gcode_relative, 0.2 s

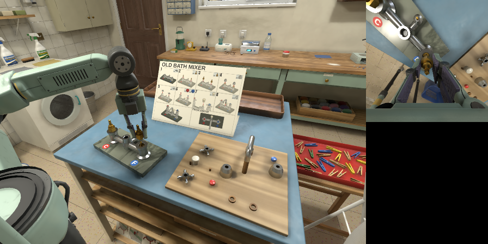R 610 96 136, 2 -1 -100, 60 -80 3, 25. Base. Camera 216 -256 508, 76 35 -56, 40 -92 -4

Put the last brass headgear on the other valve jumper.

G91 G1 X-0.6 Y0.7 Z-8.0 A0.5 B0.9 C0.7 S0.0
